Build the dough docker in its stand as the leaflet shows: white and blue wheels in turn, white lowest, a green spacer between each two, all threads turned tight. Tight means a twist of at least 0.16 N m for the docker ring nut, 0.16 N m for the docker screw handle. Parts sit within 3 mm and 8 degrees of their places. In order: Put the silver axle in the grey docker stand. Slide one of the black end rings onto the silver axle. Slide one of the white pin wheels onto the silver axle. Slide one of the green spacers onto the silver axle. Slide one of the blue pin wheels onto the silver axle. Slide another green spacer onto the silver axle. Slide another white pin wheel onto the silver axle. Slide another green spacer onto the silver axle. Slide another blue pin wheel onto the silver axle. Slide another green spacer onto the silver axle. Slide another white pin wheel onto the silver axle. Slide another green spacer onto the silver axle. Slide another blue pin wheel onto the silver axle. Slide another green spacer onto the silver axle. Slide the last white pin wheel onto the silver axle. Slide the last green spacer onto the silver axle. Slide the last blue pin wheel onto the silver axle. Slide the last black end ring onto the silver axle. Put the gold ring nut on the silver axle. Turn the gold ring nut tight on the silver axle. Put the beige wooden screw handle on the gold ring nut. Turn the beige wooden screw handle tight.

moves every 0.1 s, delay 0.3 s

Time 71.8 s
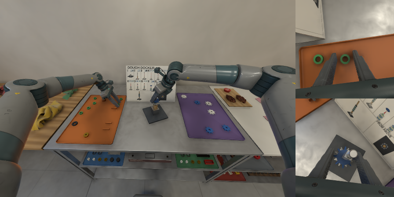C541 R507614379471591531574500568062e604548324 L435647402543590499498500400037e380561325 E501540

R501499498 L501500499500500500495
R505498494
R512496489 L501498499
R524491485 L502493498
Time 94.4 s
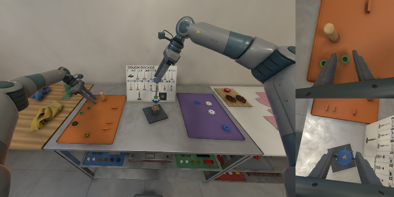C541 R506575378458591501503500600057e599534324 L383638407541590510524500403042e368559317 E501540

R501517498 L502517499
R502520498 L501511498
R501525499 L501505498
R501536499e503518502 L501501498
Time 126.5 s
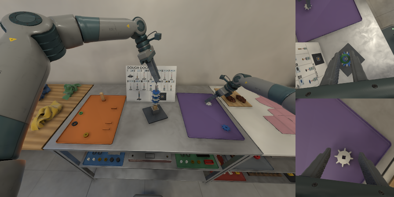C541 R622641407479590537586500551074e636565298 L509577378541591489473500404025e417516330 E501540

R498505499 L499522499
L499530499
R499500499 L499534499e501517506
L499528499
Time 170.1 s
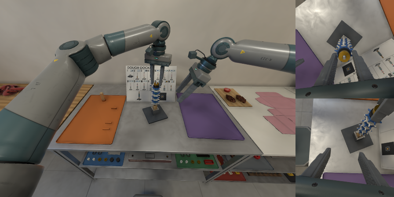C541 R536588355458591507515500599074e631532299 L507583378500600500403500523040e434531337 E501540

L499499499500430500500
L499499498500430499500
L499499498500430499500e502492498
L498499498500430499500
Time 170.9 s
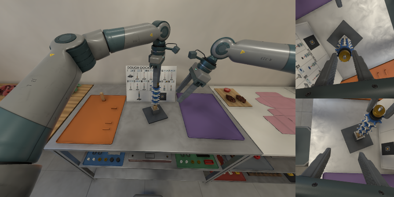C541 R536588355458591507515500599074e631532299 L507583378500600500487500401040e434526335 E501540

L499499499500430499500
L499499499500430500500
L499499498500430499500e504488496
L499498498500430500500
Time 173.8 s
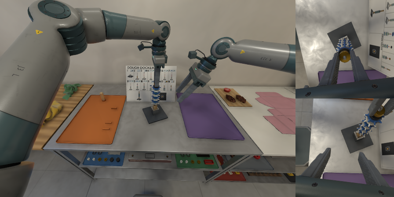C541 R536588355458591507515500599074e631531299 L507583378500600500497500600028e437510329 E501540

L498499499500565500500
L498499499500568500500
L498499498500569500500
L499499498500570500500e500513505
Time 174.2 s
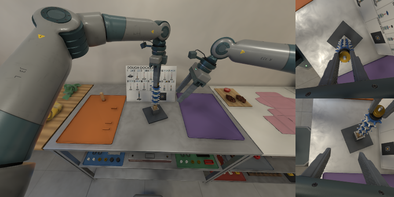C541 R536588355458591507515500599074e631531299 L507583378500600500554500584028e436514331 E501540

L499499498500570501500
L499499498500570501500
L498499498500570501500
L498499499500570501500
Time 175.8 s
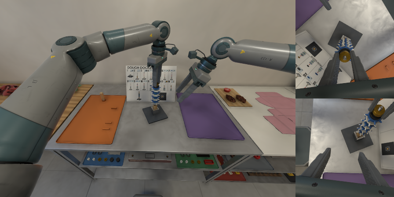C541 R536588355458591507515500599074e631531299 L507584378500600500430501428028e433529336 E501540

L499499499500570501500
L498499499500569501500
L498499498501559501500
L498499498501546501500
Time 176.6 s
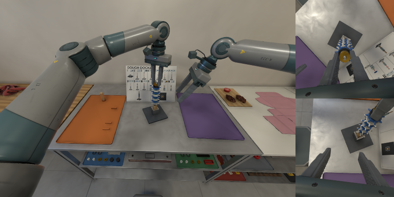C541 R536588355458591507515500599074e631531299 L507584378501600500419500559028e434533337 E501540

hold
L499499499501500500512
hold
hold
hold
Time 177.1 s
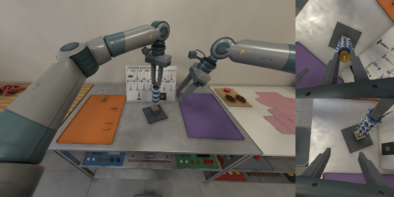C541 R536588355458591507515500599074e631531299 L507584378500600500421500561028e434533337 E501540

L499499498500498500500
L499499498500489500500
L498499498500476500500
L498499499500458500500
L499499499500443500500
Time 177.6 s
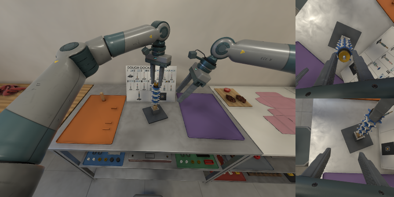C541 R536588355458591507515500599074e631531299 L507584378500600501420500560040e434533337 E501540

L499499499500434499500
L499499498500431499500e501492498
L499499499500430499500
L499498499500430499500
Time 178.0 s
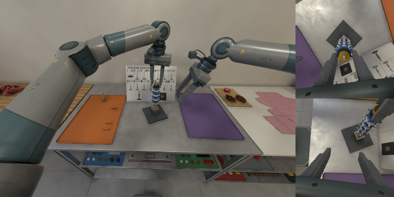C541 R536588355458591507515500599074e631531299 L507584378500600501401500513040e434532337 E501540

L499499499500430499500
L499499499500430499500
L498499499500430499500
L498498499500430499500
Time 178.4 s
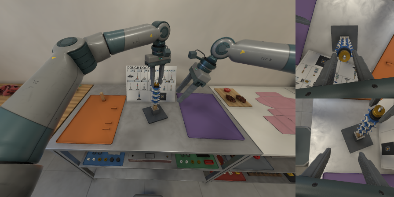C541 R536588355458591507515500599074e631531299 L507584378500600500424500436040e434529336 E501540

L498499498500430500500
L499499498500430500500
L499499498500430500500e504490497
L499499499501430499500
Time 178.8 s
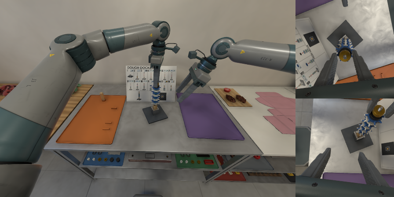C541 R536588355458591507515500599074e631532299 L507584378500600500497500400040e434526335 E501540

L499499499501430499500
L499499498500430499500
L499499499500430499500
L499499499500430500500
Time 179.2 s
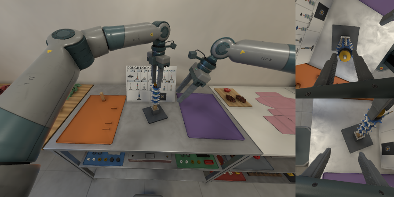C541 R536588355458591507515500599074e631532299 L507584378500600500572500431040e434523334 E501540

L499499499500430500500
L499498498500430500500
L499498498500430499500e505486494
L498499498500430499500
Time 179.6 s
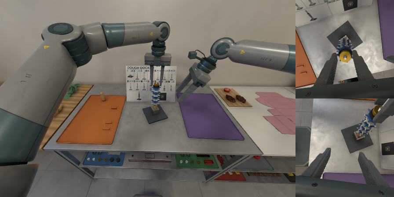C541 R536588355458591507515500599074e631532299 L507584378500600500600500507040e435519333 E501540

L498499499501430500500
L499499499500432500500
L499499499500442500500
L499499499500455500500
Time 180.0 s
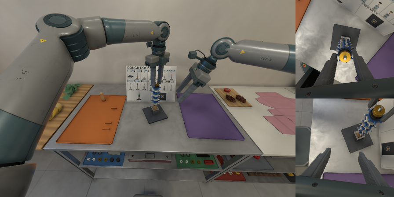C541 R536588355458591507515500599074e631532299 L507584378500600500561500579040e436513331 E501540

L498499499500472500500
hold
hold
L499499498
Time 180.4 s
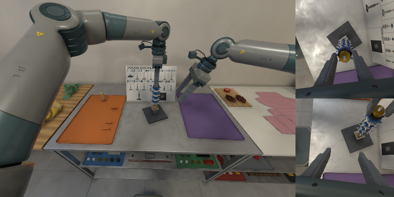C541 R536588355458591507515500599074e631531299 L507584378500600500500500600040e437510329 E501540

hold
hold
hold
L499499499500500500482
hold
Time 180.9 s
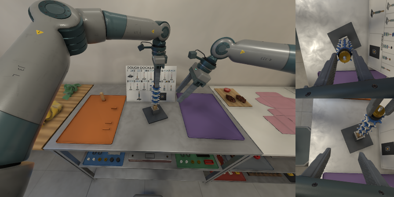C541 R536588355458591507515500599074e631531299 L507584378500600500493500600040e437510329 E501540

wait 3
L499499499500500500492
L499499499500502500500
L499499498500512500500
L499499498500525500500
L498499498500542500500
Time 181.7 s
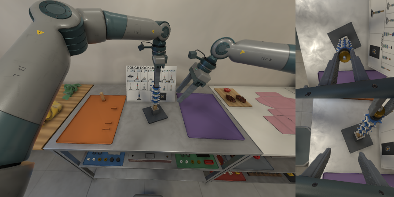C541 R536588355458591507515500599074e631532299 L507584379500600500493500600029e438510329 E501540

L498499499500557500500
L498499499500565500500
L499499499500569500500
L499499498500570500500
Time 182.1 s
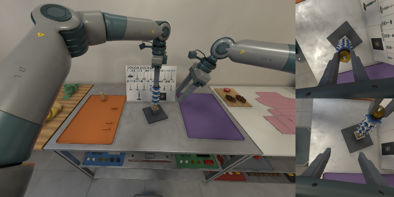C541 R536588355458591507515500599074e631532299 L507584378500600500536500593029e436513330 E501540

L499499498500570500500
L498499498500570500500
L498499498500570501500
L498499498500570501500
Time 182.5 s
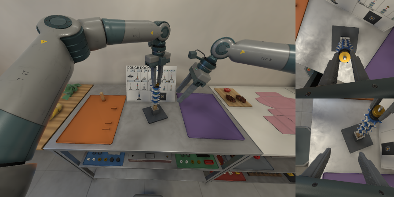C541 R536588355458591507515500599074e631531299 L507584378500600501593500537029e435518332 E501540

L498499499500570501500
L498499499500570501500
L498499499500570501500
L498499499500570501500
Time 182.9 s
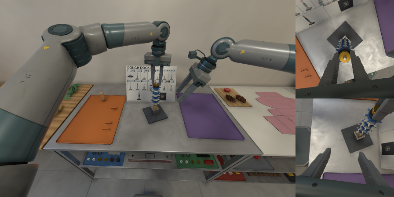C541 R536588355458591507515500599074e631531299 L507584378501600501590500456029e433522334 E501540

L499499499500570501500e504508502
L499499499500570501500
L499499498500570501500
L498499499500570501500
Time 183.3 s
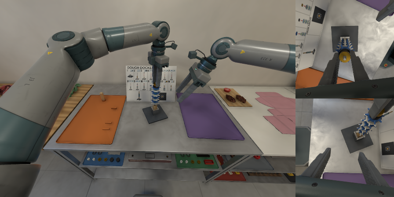C541 R536588355458591507515500599074e631531299 L507584378501600500527500404029e433526335 E501540

L499499499500570500500
L498499499500570500500
L498499498500570500500
L499499498500570500500
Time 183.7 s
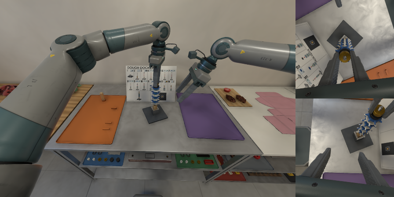C541 R536588355458591507515500599074e631531299 L507584378500600500447500415029e434529336 E501540

L499499498500570501500
L499499499500570501500
L499499499500568501500
L498499499500559501500
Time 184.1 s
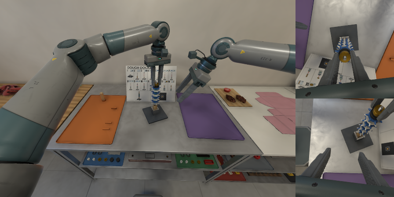C541 R536588355458591507515500599074e631531299 L507584378501600500402501483029e434531337 E501540

L498499498501546501500
L498499498501528501500
hold
hold
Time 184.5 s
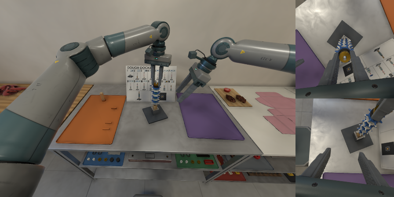C541 R536588355458591507515500599074e631531299 L507584378501600500415500552029e434534337 E501540

hold
hold
L498499499500500500511
hold
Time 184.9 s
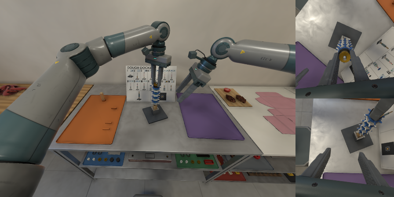C541 R536588355458591507515500599074e631531299 L507584378500600500421500561029e434534337 E501540

hold
hold
L500499499500494500500
L499499499500483500500
L499499499500466500500
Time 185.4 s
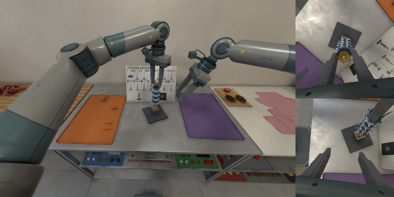C541 R536588355458591507515500599074e631532299 L507584378500600500421500561040e434534337 E501540

L499499499500450500500
L499499498500438500500e502493498
L499499498500433500500
L499499498501430500500
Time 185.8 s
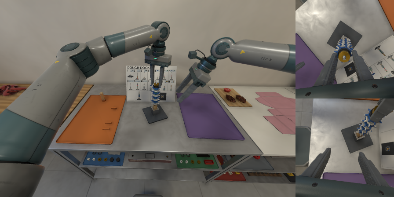C541 R536588355458591507515500599074e631532299 L507584378500600500405500532040e434533337 E501540

L499499499501430499500
L499499499500430499500
L498499499500430499500
L499499499500430499500
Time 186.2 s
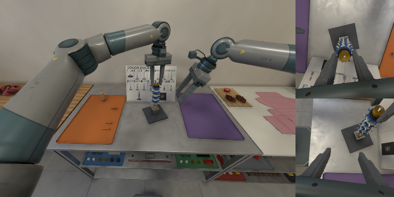C541 R536588355458591507515500599074e631531299 L507584378500600501412500453040e434530337 E501540

L499499498500430499500
L499498498500430499500
L498498499500430500500e501490496
L498499499500430500500
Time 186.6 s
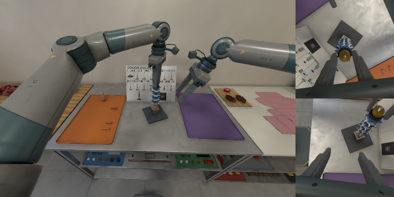C541 R536588355458591507515500599074e631531299 L507584378500600500476500403040e434528336 E501540

L499499499501430500500
L499499498501430499500
L499499498501430499500
L499499498500430499500
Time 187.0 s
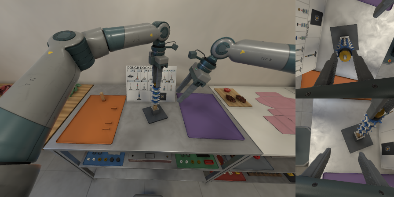C541 R536588355458591507515500599074e631532299 L507584378500600500556500417040e434524335 E501540

L499499499500430499500
L499499499500430500500
L499499499500430500500
L499499499500430500500e506487494
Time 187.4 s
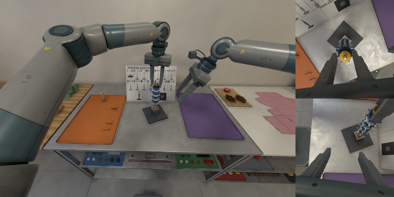C541 R536588355458591507515500599074e631532299 L507584378500600500599500486040e434521334 E501540

L499499498500430499500
L498499498500430499500
L498498498500430499500
L498499499500436500500
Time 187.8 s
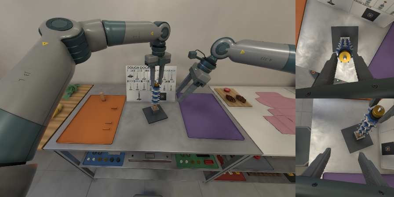C541 R536588355458591507515500599074e631531299 L507584378500600500576500565040e435516332 E501540

L499499499500447500500
L499499499500464500500
L499498499500481500500
hold
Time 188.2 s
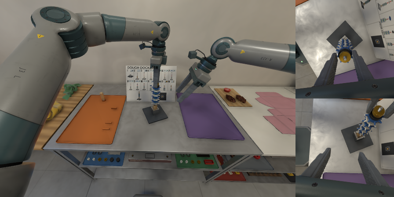C541 R536588355458591507515500599074e631531299 L507584378500600500510500599040e436512330 E501540

L499499499500498500500
hold
hold
L499500498500500500482
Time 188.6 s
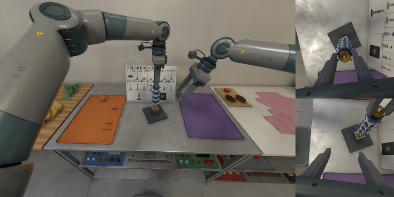C541 R536588355458591507515500599074e631531299 L507584378500600500493500600040e437511329 E501540

hold
hold
hold
L498499499500500500492
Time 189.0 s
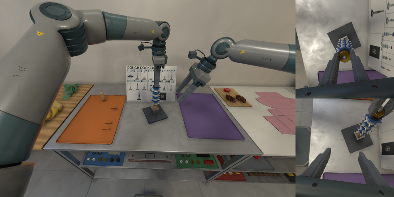C541 R536588355458591507515500599074e631531299 L507584378500600500493500600029e437511329 E501540

hold
L499499499500502500500
L499499499500512500500
L499499499500525500500
L499499499500543500500
L498499498500557500500
L498499498500565500500
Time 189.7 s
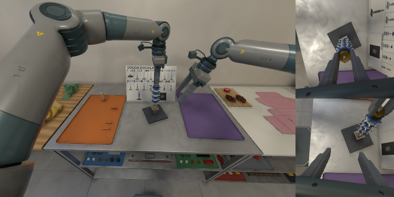C541 R536588355458591507515500599074e631531299 L507584378500600500500500600029e437512330 E501540

L498499498500568500500
L499499498500570500500
L499499498500570501500
L499499499500570501500
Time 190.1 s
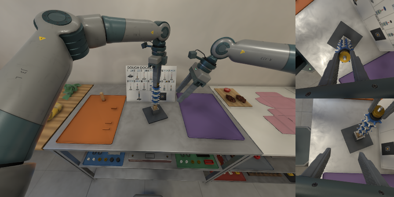C541 R536588355458591507515500599074e631531299 L507584378500600500562500579029e435516332 E501540

L498499499500570501500
L498499499500570501500
L498499498500570501500
L498499498500570501500
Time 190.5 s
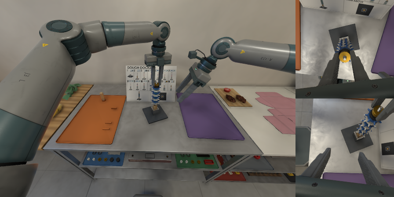C541 R536588355458591507515500599074e631531299 L507584378500600500600500507029e434521334 E501540

L498499499500570501500e503509503
L498499499500570501500
L499499499500570500500
L499499499500570500500
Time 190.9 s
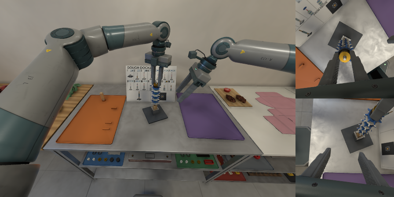C541 R536588355458591507515500599074e631531299 L507584378500600500572500430029e434525335 E501540

L499499499500570500500
L499499499500570500500
L499499498500570500500
L499499498500570501500
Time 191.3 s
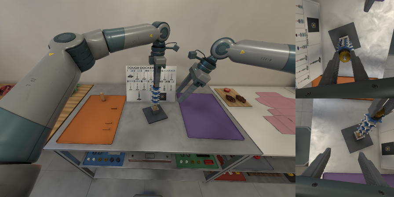C541 R536588355458591507515500599074e631532299 L507584378500600500496500400029e434528336 E501540

L498500498500570501500
L498499499500571501500
L498499499500571501500
L498499499500570501500
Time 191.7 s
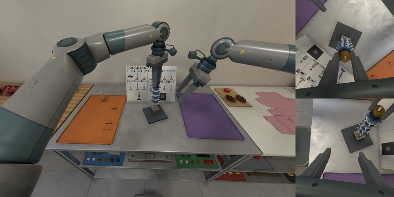C541 R536588355458591507515500599074e631532299 L507584378500600500423500436029e434531337 E501540

L498499499500568501500
L498499499501558501500
L499499498501546501500
L499499498501528501500
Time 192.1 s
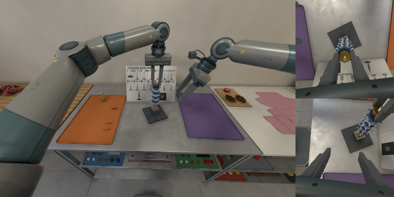C541 R536588355458591507515500599074e631532299 L507584378501600500401501514029e434533337 E501540

hold
L498499499
hold
hold
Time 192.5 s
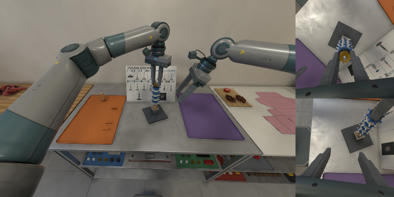C541 R536588355458591507515500599074e631532299 L507584378500600500420500560029e434534338 E501540

hold
hold
L499499499500500500512
hold
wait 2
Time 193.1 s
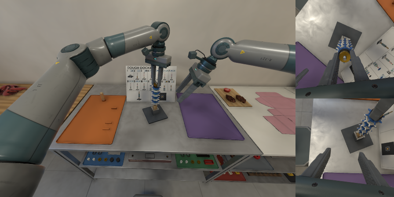C541 R536588355458591507515500599074e631532299 L507584378500600500421500562029e434534338 E501540

L499499499501494500500
L499499499501483500500
L498499499500467500500
L498499498500451500500e501494498
